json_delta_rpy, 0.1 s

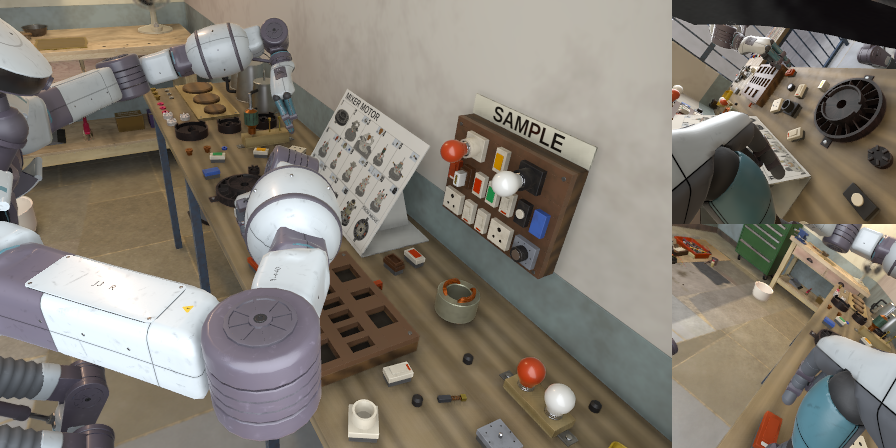R 564 -58 66, 0 1 -100, -16 99 1, 33, tips 22 20 153, 22 92 154, 8 54 91. L 825 394 147, 23 -9 -97, 32 95 -1, 36, tips 22 -18 153, 22 -95 155, 8 -54 93. Camera 314 -902 686, 39 74 -54, 90 -44 4

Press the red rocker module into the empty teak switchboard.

{"right": {"grip": 0.29}, "left": {"position": {"x": 9.8, "y": 15.7, "z": -16.8}, "rotation": {"roll": -0.3, "pitch": -0.4, "yaw": -6.2}}}
